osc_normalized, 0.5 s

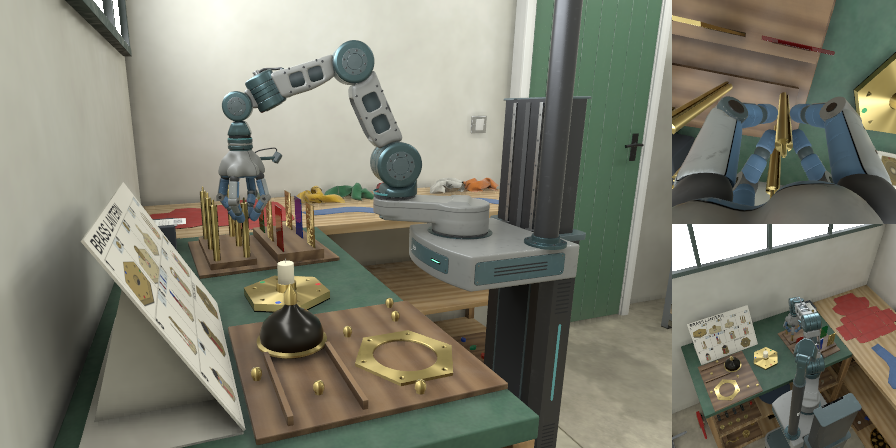R 571 -166 138, 0 0 -100, 49 87 -1, 27, tips 0 -23 157, 23 0 158, 0 23 157, -23 0 157. Base. Camera 693 1013 394, -28 -93 -24, -96 30 -1

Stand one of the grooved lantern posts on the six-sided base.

[0.003, -0.003, -0.027, 0.000, 0.000, 0.000, 1.00, 0.000, 0.059, -0.010, -0.059, 0.000, -0.017, 0.000, -0.058, -0.016, 0.075, 0.000, -0.015, 0.000, 0.000, 0.000]
